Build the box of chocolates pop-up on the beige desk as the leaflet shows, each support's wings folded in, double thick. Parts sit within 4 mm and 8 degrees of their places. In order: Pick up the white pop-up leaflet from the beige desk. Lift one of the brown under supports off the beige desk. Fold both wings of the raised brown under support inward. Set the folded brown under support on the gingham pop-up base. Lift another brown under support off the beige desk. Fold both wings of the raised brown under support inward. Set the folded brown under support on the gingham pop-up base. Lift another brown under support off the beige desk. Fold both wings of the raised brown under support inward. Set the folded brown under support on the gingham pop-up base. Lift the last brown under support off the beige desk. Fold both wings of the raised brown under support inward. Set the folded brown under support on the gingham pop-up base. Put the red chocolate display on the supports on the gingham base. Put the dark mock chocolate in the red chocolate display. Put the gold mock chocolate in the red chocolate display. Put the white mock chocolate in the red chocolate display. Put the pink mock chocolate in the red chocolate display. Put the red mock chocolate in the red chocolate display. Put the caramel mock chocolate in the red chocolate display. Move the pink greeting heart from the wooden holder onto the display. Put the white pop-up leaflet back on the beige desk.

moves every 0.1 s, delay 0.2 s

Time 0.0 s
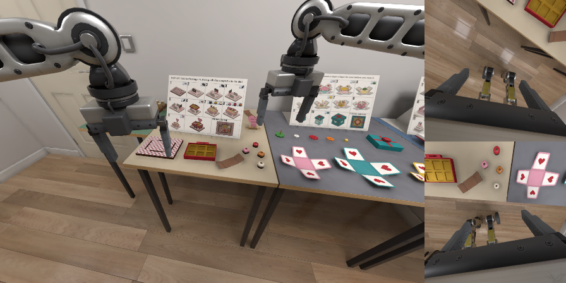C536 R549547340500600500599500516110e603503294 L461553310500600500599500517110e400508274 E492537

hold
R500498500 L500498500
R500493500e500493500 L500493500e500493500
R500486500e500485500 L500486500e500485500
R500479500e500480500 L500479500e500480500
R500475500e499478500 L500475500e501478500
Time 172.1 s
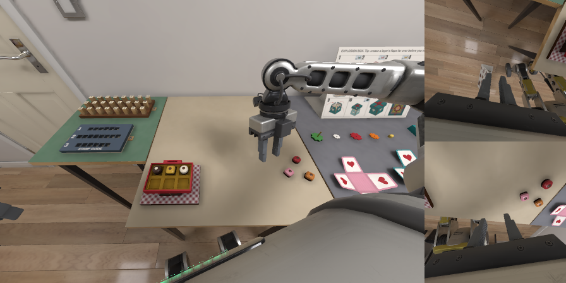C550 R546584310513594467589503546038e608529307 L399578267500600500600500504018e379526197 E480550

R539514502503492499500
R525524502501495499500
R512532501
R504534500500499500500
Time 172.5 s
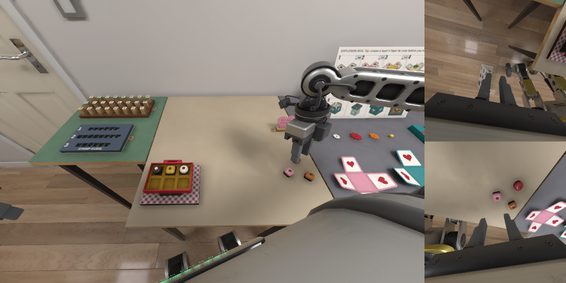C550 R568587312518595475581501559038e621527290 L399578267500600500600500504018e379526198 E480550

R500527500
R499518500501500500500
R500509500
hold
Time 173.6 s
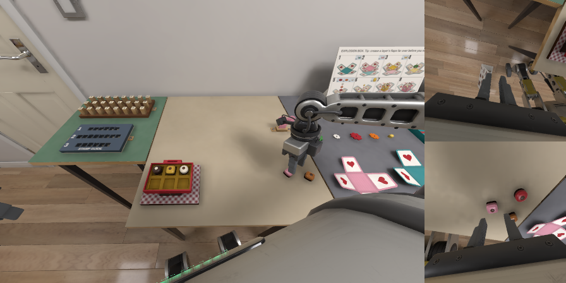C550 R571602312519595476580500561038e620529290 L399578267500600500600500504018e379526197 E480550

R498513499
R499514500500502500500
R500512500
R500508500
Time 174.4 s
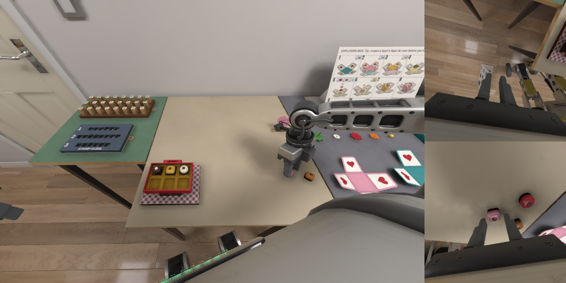C550 R571609312518595475582500557038e619530292 L399578267500600500600500504018e379526197 E480550

hold
R500499500
R500495500
R500489500
R500480500
R499472500
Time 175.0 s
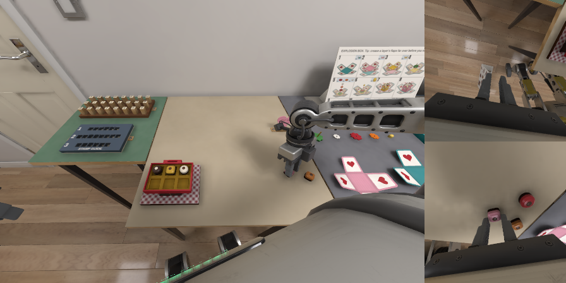C550 R571608312518595475582500557026e619530292 L399578267500600500600500504018e379526197 E480550

R499468500
R497468499
R486474498500502500500
R473481496500504500500
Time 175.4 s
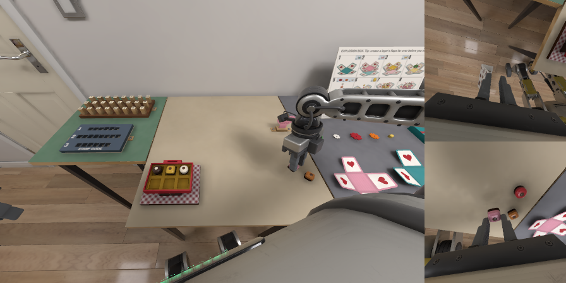C550 R570597312517595475582500557026e621528289 L399578267500600500600500504018e379526197 E480550

R458490495500506500500e482502533
R446497493500508500500
R441499492500509500500
R440500491500509501500
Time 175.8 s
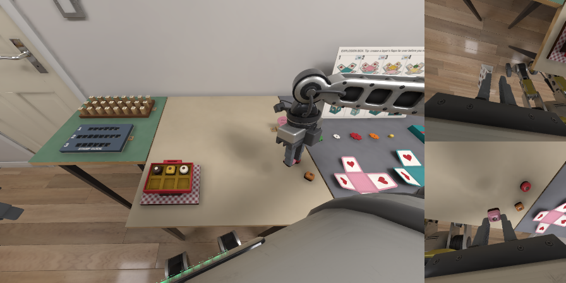C550 R556589310516595474586500551026e613529301 L399578267500600500600500504018e379526198 E480550

R440501492500509501500
R439501492500509501500
R439500492500509501500e447506532
R440500491500509501500e444502527
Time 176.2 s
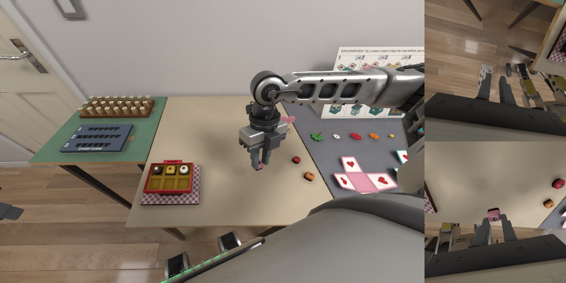C550 R531589305512595473592500539026e593533319 L399578267500600500600500504018e379526198 E480550

R440500492500509500500
R440500492500509500500
R439500492500509501500
R439501492500509501500
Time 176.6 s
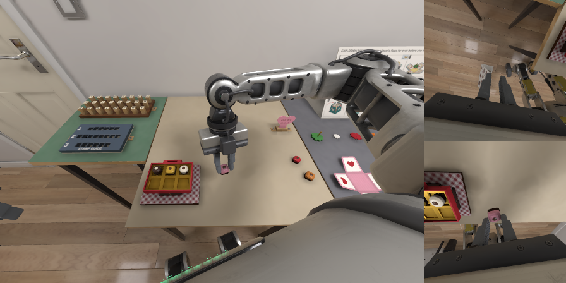C550 R508588301509595471596499529026e574533327 L399577267500600500600500504018e379526198 E480550

R439500492500509501500
R440500492500509501500
R444501493500508501500
R450503495500507501500
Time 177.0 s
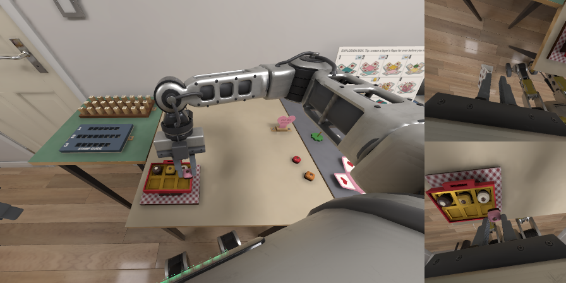C550 R481588297505595470599499516026e549535329 L399577267500600500600500504018e379526198 E480550

R465504497500505501500
R480504499500503501500
R491503500
R497502500500501500500
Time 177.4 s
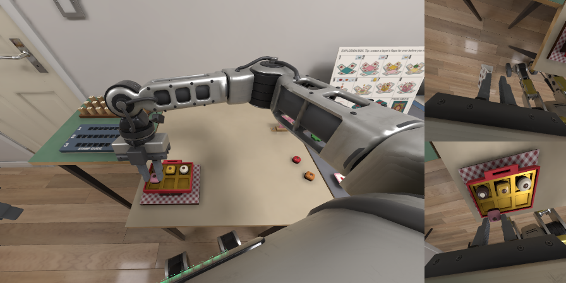C550 R460589293502595469600500505026e529537324 L399577267500600500600500504018e379526198 E480550

hold
R501500501
hold
hold
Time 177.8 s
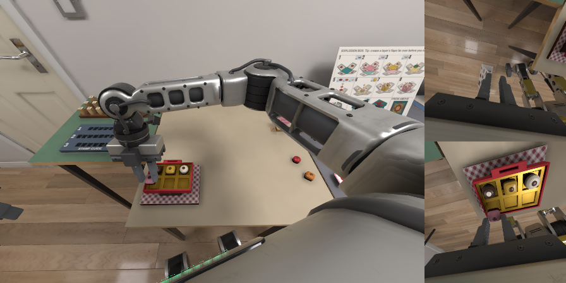C550 R458590293501595469600500504026e528537324 L399577267500600500600500504018e379526197 E480550

hold
R500504500
R500508500
R500511500
R500513501
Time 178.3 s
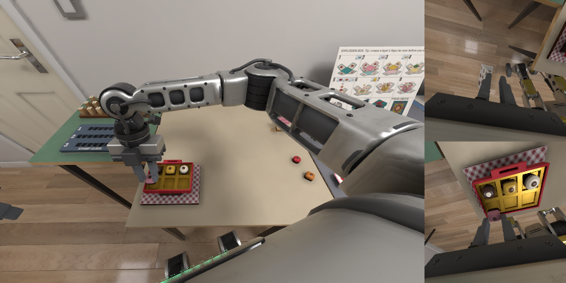C550 R458591293501595469600500504026e529537324 L399577267500600500600500504018e379526198 E480550

R499511501
R500507500
R500504499
R500501500500500500506
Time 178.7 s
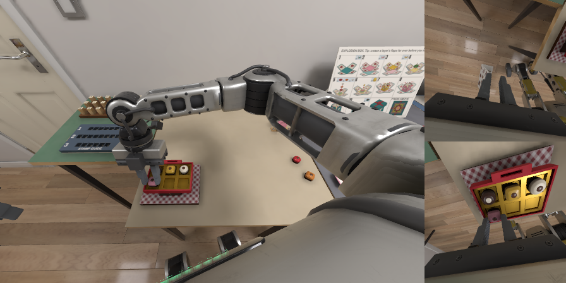C550 R458595294501595469600500504026e528540323 L399577267500600500600500504018e379526197 E480550

hold
hold
R500500500
R500499500
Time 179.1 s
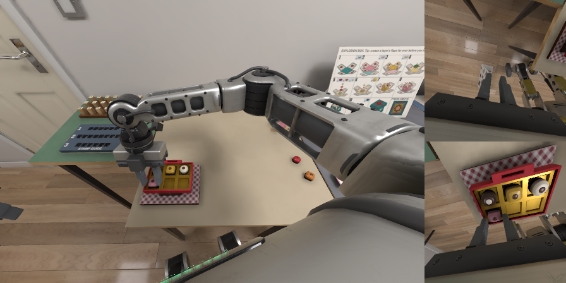C550 R458596294501595469600500504032e528540323 L399577267500600500600500504018e379526197 E480550

R500494500
R501487500
R503479501
R508473502501500500500
R521476505502500500500
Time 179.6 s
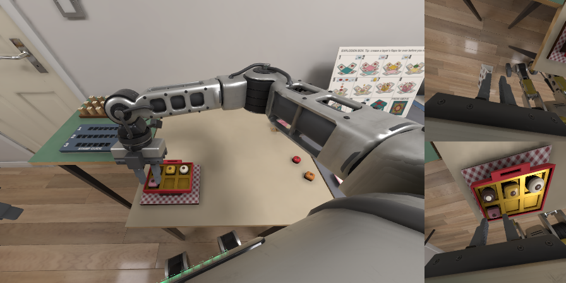C550 R459593293501595469600500504032e529539324 L399577267500600500600500504018e379526197 E480550

R534485508502500500500
R546493512503500500500
R554498514504500500503e553493507
R558500514504500500500e559493503
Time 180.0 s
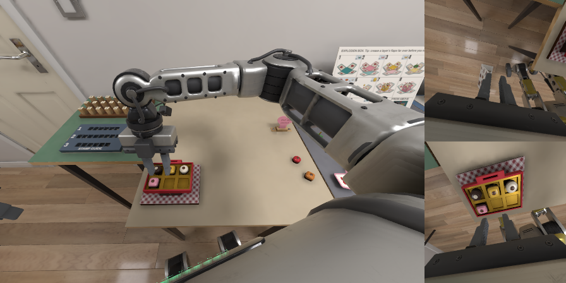C550 R469584296501596472600500504032e537534327 L399577267500600500600500504018e379526197 E480550

R558501514504500500500e560494498
R558501514504500499500
R558500514504500499500
R558500514504500499500
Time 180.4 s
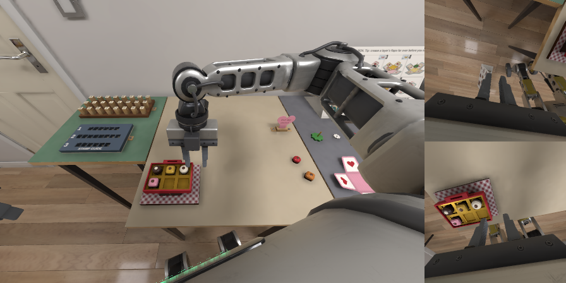C550 R497583304500598479600501503035e568530328 L399577267500600500600500504018e379526197 E480550

R558501514504499499503
R558501514504499500500
R558500514504500500500
R558500514504500499500e551492458
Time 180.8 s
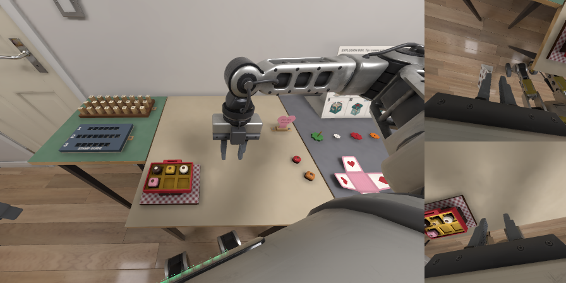C550 R522584311500599485600501504038e594529318 L399577267500600500600500504018e379526197 E480550

R557500515504500499500
R557500515504500499500
R558501514504500499500
R558500514504500500500
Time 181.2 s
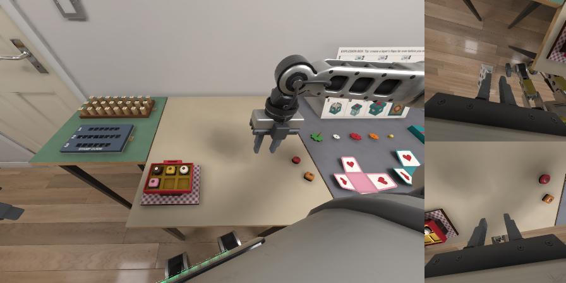C550 R544584317500600491600501504038e611528304 L399578267500600500600500504018e379526197 E480550

R557500514504500500503
R554503514504500499500
R549507512504500499500
R536516508
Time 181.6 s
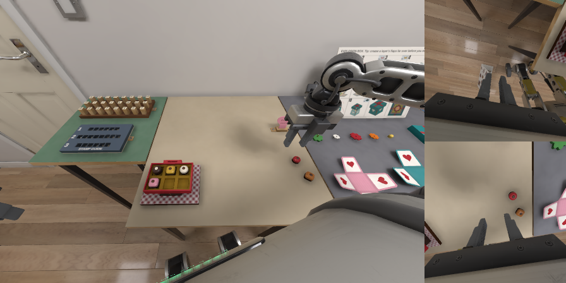C550 R568584324499600497600501504041e624526283 L399578267500600500600500504018e379526197 E480550

R522525505502500500500
R510532503e500502501
R503534501e499504506
R500527501
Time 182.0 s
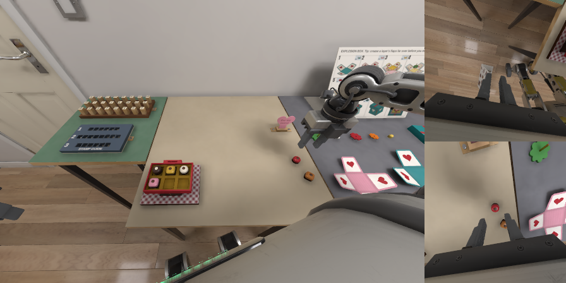C550 R582593327499600500600501504041e627524272 L399578267500600500600500504018e379526197 E480550

R499517500
R499508500
hold
hold
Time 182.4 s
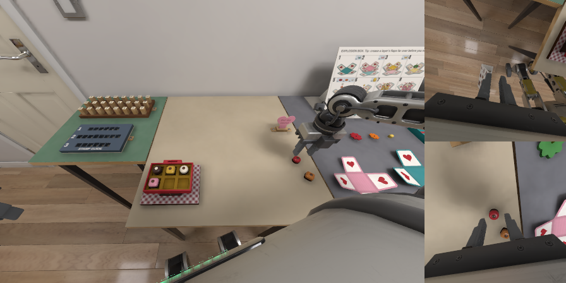C550 R582603327500600500600500504041e627525275 L399578267500600500600500504018e379526197 E480550

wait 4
R499504499
R498508498
R498513498
R498515499
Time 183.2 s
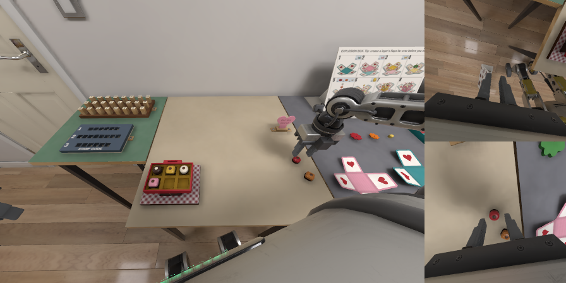C550 R582604327500600500600500504041e626525275 L399578267500600500600500504018e379526198 E480550

R499512500
R499508500
hold
R500501500500500500483
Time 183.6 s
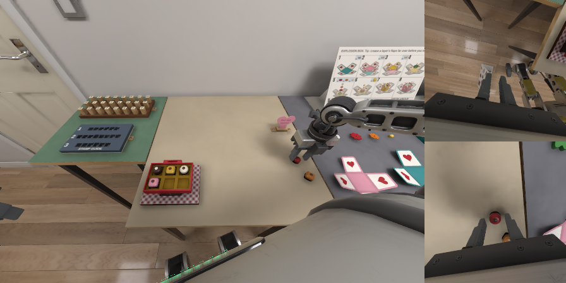C550 R581610327500600500600500504041e626526277 L399578267500600500600500504018e379526197 E480550

hold
hold
hold
R500499500
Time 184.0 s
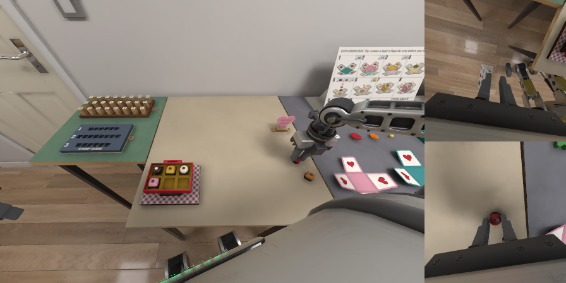C550 R581610327500600500600500504025e626526278 L399578267500600500600500504018e379526197 E480550

R500495500
R500489500
R500481500
R500474500
R500469500
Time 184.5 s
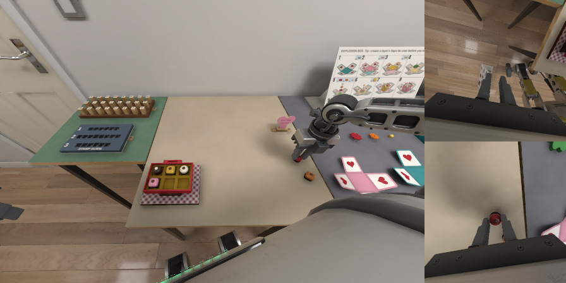C550 R581607327500600500600500504025e626525277 L399578267500600500600500504018e379526197 E480550

R498469499
R491473498
R481479496
R466487492
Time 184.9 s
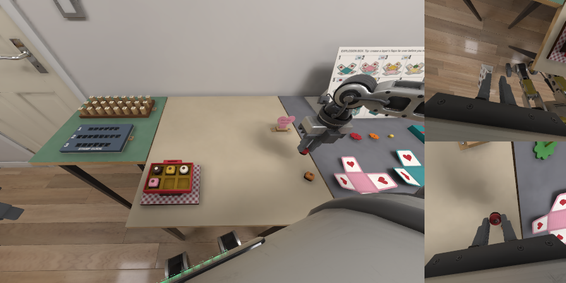C550 R581594326500600500600500504025e627524273 L399578267500600500600500504018e379526198 E480550

R454495488
R447499486
R445500486
R444500486e475507550
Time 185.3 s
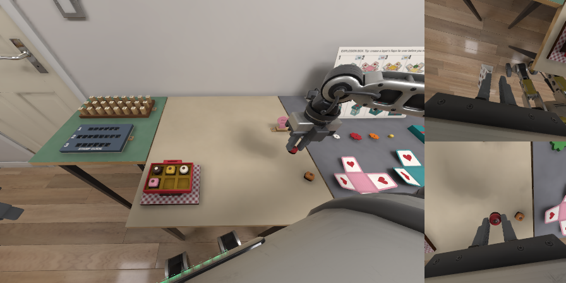C550 R565589322500600500600500504025e625525280 L399578267500600500600500504018e379526198 E480550

R444500486e468505552
R445500487
R445500486
R444500486
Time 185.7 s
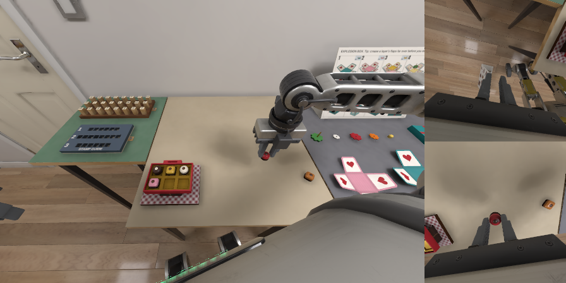C550 R541589315500600500600500504025e614528300 L399578267500600500600500504018e379526197 E480550

R444500486
R444500486
R444500486e437503528
R445500486e437500521
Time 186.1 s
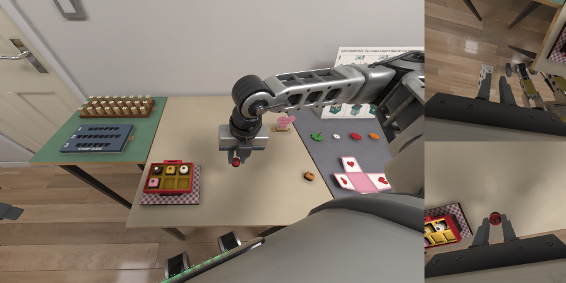C550 R514589308500600500600500504025e584533323 L399578267500600500600500504018e379526197 E480550

R445500486500500500500
R444500486
R445500486
R449501487
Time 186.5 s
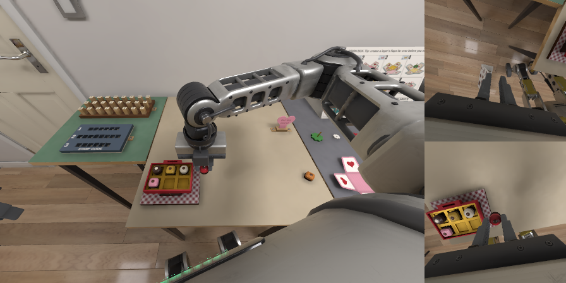C550 R490589301501600500600499504025e556533329 L399578267500600500600500504018e379526197 E480550

R455503488
R468504492
R482505496
R493503499
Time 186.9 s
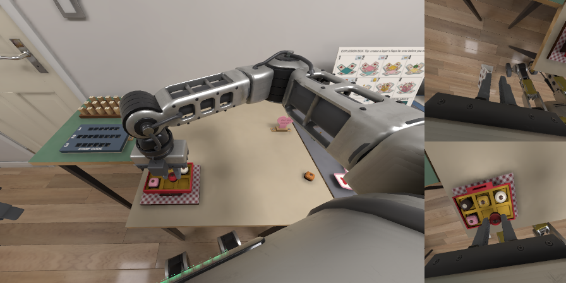C550 R472590296501600500600499504025e539534327 L399578267500600500600500504018e379526198 E480550

hold
hold
hold
hold
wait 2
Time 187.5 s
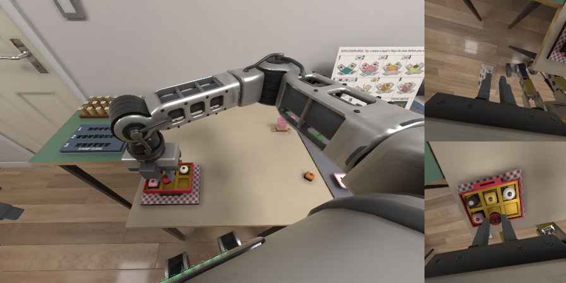C550 R469591295500600500600500504025e534535326 L399578267500600500600500504018e379526197 E480550

R500504500
R500508500
R499512500
R499513500
R500511499
R500507499
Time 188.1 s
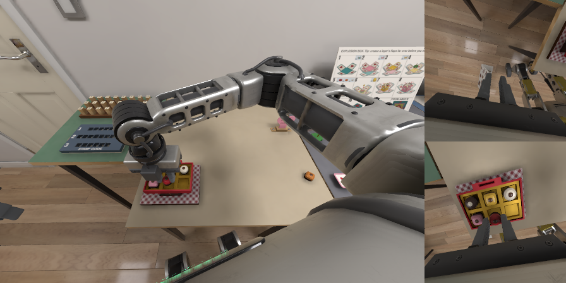C550 R469594295500600500600500504025e534537326 L399578267500600500600500504018e379526197 E480550

R500503500
R500501500500500500507
hold
hold
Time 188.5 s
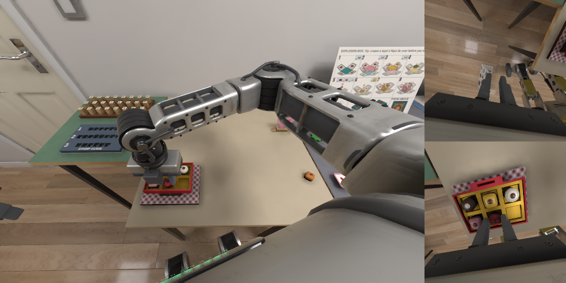C550 R469597295500600500600500504025e534538326 L399578267500600500600500504018e379526197 E480550

hold
R500499500
R500494500
R500487501
R503478501
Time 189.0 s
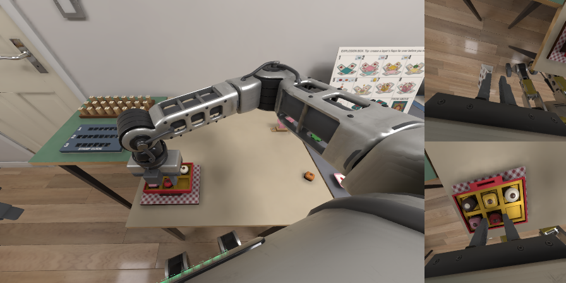C550 R469597295500600500600500504032e534538326 L399578267500600500600500504018e379526197 E480550

R508472501499501500500
R521475502498504501500
R536483503498506502500
R549492505497508502500
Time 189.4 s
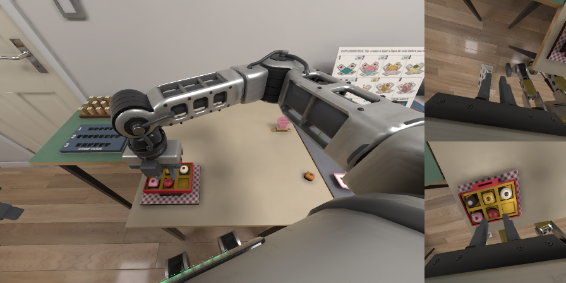C550 R472587296500600499600500503032e536534327 L399578267500600500600500504018e379526197 E480550

R557498505496509502503
R559501505496510502500
R560501505496510502500
R560500505495510501500
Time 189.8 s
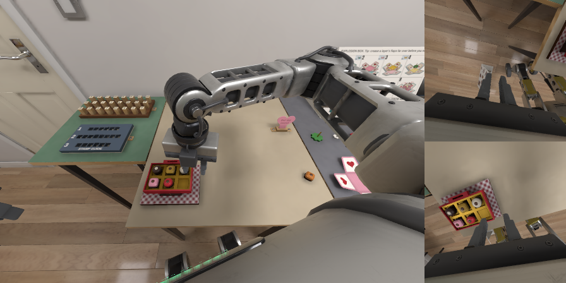C550 R493584298496600495599504490035e558533329 L399578267500600500600500504018e379526197 E480550

R560500505495510501500
R560500506496510501500
R560500506496510501500
R560500506495510501500
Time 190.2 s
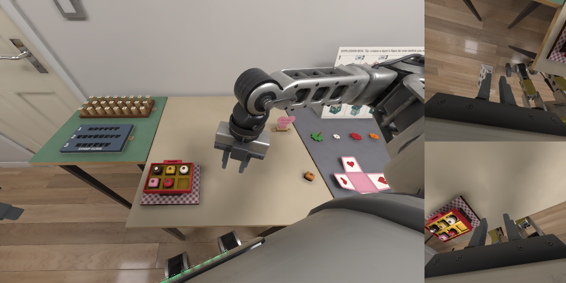C550 R519584301492599489597505475035e591533320 L399578267500600500600500504018e379526197 E480550

R560500505495510501503
R560500506495510501500
R560500506495510501500
R561500506495510500500e519487441
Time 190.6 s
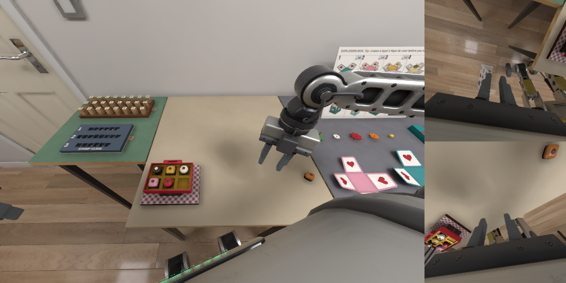C550 R545584304487598484592505461038e618528294 L399578267500600500600500504018e379526197 E480550

R560500505495509500500e511491450
R558502505495509500500e506494460
R554505505495508500500
R540514504496506500500
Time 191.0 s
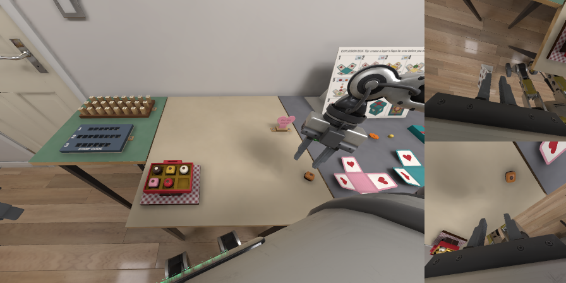C550 R574584308483596478584503446038e628522264 L399578267500600500600500504018e379526197 E480550

R526523503498504499500
R513532502499502499500
R504535501
R500528500
